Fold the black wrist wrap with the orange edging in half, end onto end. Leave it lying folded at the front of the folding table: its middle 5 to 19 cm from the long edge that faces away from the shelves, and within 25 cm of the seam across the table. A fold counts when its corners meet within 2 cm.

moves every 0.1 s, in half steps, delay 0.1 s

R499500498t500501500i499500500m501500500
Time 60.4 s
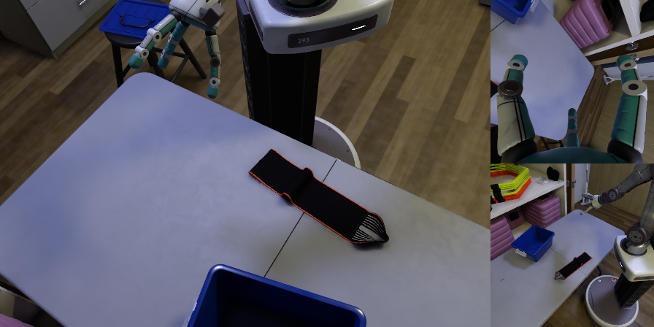C559 R463612359452563439412470538119t500431623i559534623m441534623e515535426

R506508489502496499500t500512500i490494500m510494500
R519518471504490499500
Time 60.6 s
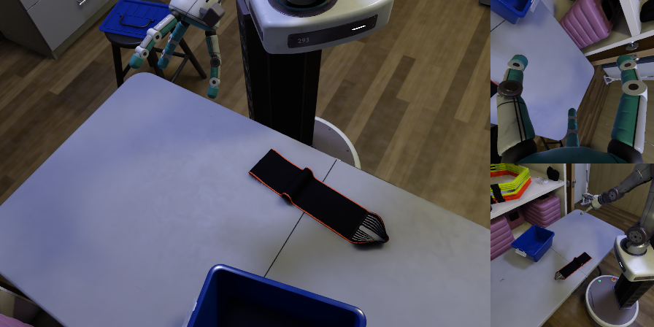C559 R463612359453563439412470537119t500432623i559534623m441534623e515535426

R535532452506482498500t500511499i491495499m509495499
R550542437507474497500t500507499i491495499m509495499
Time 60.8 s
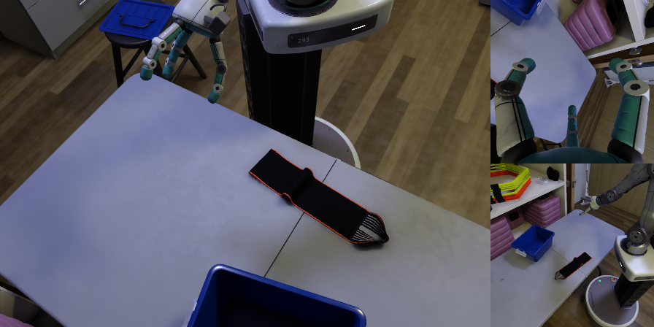C559 R466614355456565438410470533102t500442624i550529624m450529624e514535424

R564546434510470498500t500506500i490494500m510494500
R571548435510468498500t500505500i489494500m511494500
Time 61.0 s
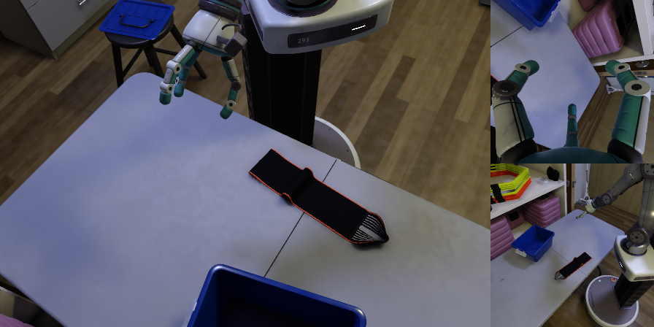C559 R472619349463567436407470522093t500446623i546526623m454526623e511536418

R580548442508470499500t500505500i489494500m511494500
R585546449506470498500t500506500i490494500m510494500
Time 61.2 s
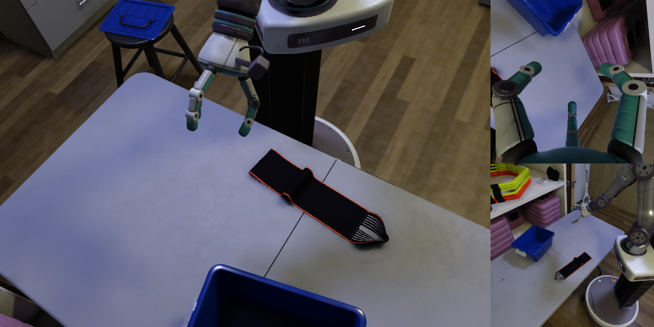C559 R479625342470570435405470511081t500449623i539523623m461523623e510538412

R591546457506468500500t500508500i496497500m504497500
R596548466506468500500t500509500i496498500m504498500
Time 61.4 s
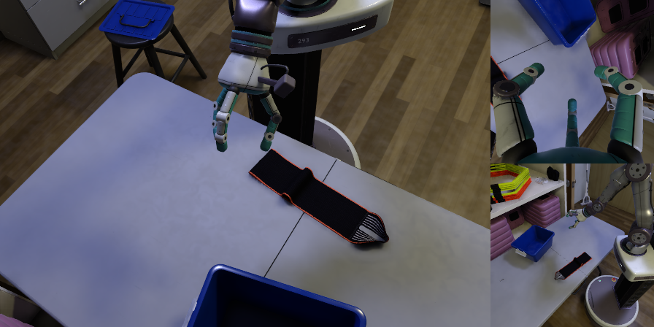C559 R488630337478571434405470500070t500453623i534519623m466519623e510540405

R597548472504468500500t500509500i497498500m503498500
R598548476504470500500t500502500i498499500m502499500
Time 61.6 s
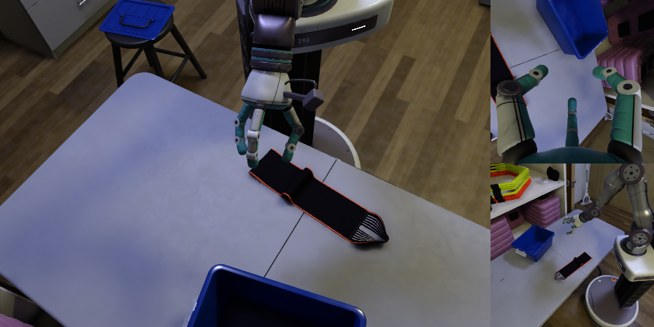C559 R498635334485573433405470488064t500459623i532519623m468519623e512542400

R598548480504470500500t500506500i488493498m512493498
R599548484504470500500t500504500i499499500m501499500
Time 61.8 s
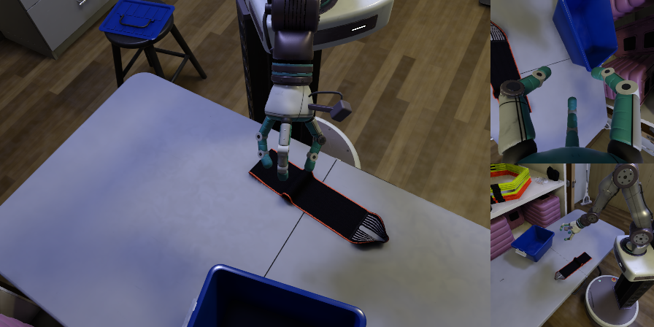C559 R507640331492574433407470477060t500461623i531518623m469518623e514545394

R598550487503470501500t500510498i489494497m511494497
R597550489503470501500t500501500i504503501m496503501
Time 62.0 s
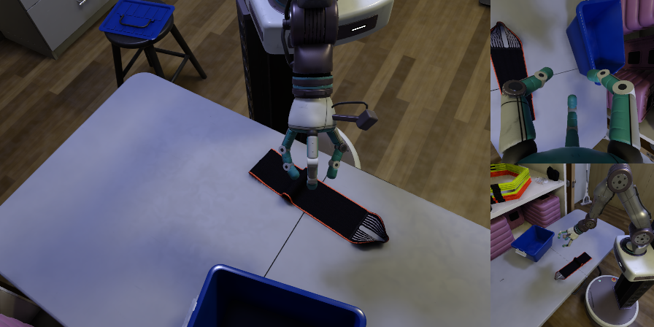C559 R517645329499575434411470467050t500465623i526515623m474515623e518548389

R598552491503470501500
R597554494501470502500t500497501
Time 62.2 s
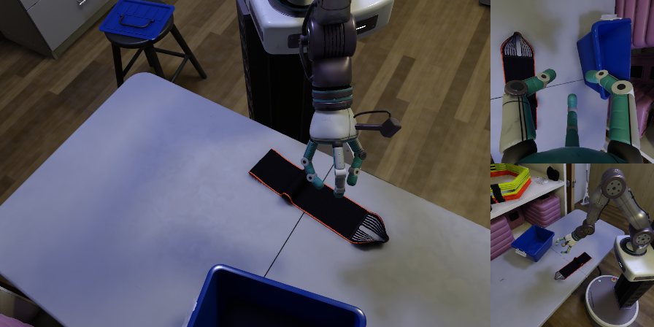C559 R527651328505576435415469457047t500467622i525514622m475514622e522552383

R592558493500472500500
R587564491500476500500
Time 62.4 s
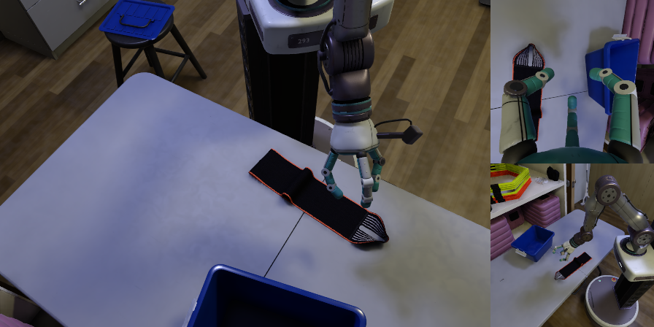C559 R537657327511576436420468449054t500466623i529517623m471517623e527557379

R573576494500480500500
R559588496498484501500
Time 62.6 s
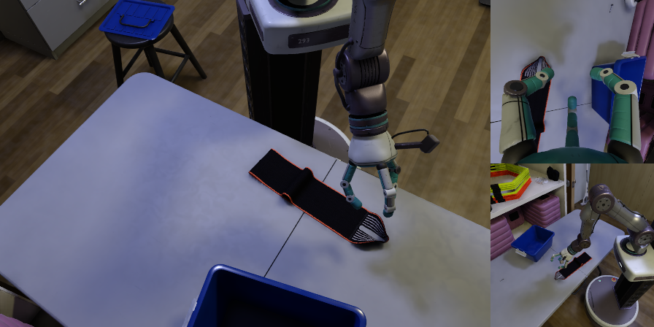C559 R546665325516576437425468442055t500465623i530517623m470517623e533563374

R540586499498488501500
R524576501
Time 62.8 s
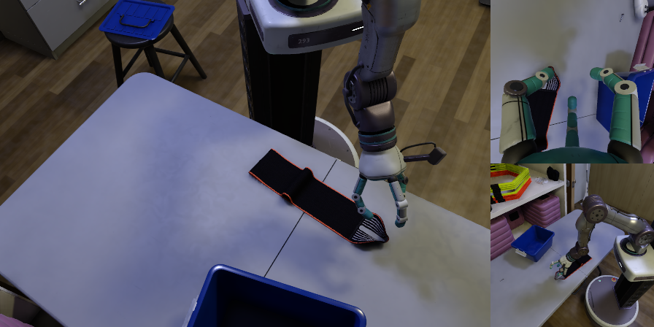C559 R551674325519576438428468438055t500465623i530517623m470517623e538572369

R510560503500496500500
R503542503
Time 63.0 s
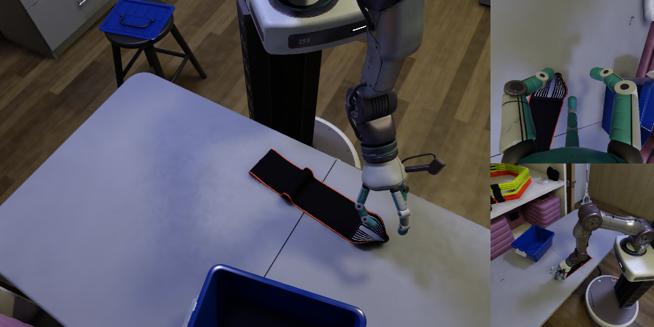C559 R553682325520576438429468437055t500465623i530517623m470517623e540580366

R501524502
hold
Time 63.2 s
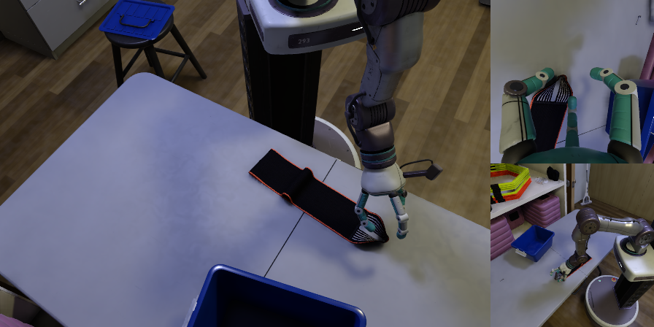C559 R554686325520576439430467437055t500465623i530517623m470517623e541585364

hold
R497500503
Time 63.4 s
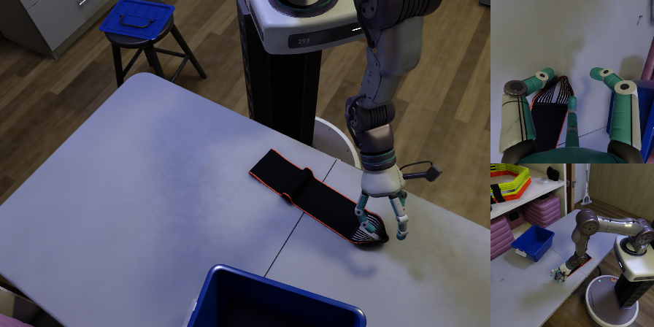C559 R554687325520576438430467437055t500465623i530517623m470517623e541586364

hold
hold
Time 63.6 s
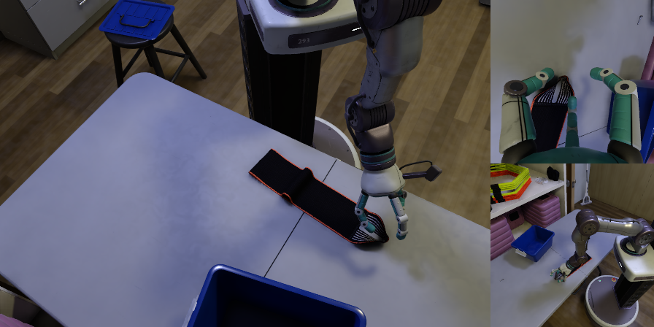C559 R554687325520576438430467437055t500465623i530517623m470517623e541586364

R497502497
R496506495499502498500
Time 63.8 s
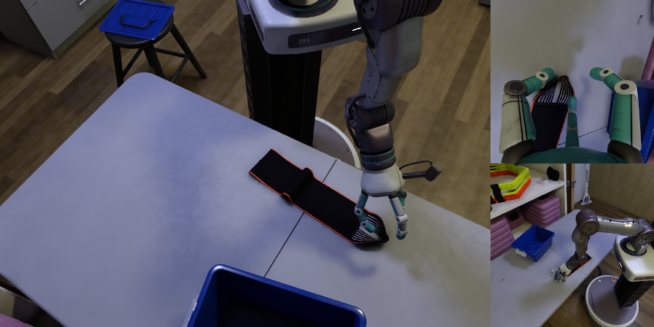C559 R554687325520576438430467437055t500465623i530517623m470517623e541586364

R496510495
R496508495
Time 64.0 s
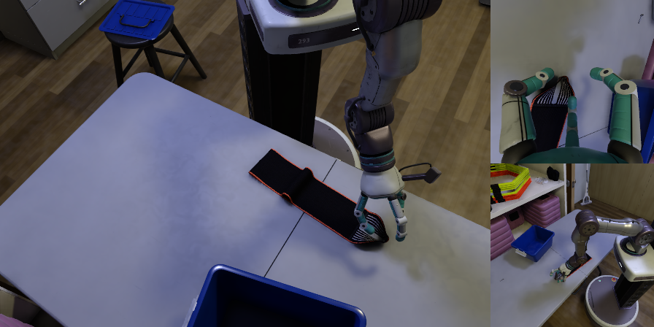C559 R554688324520576438429468437055t500465623i530517623m470517623e541587364

R495508493500500500500
R494508496
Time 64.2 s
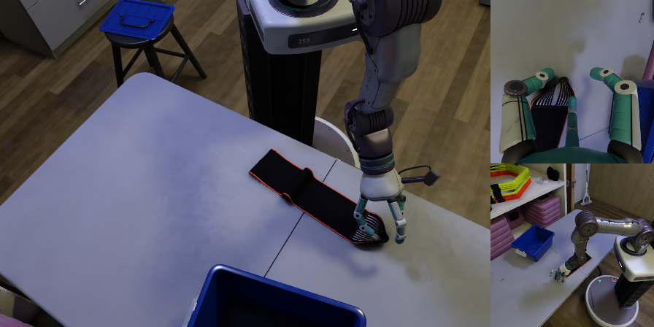C559 R553689324520576438429467438055t500465623i530517623m470517623e541588363

R495510498
R497510499
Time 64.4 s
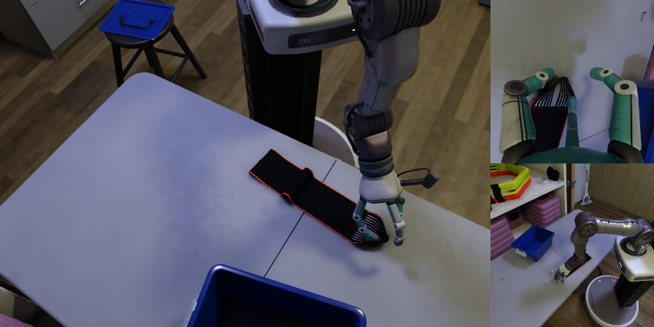C559 R553690323519576438429467438055t500465623i530517623m470517623e541589363

R498510501
R498510501
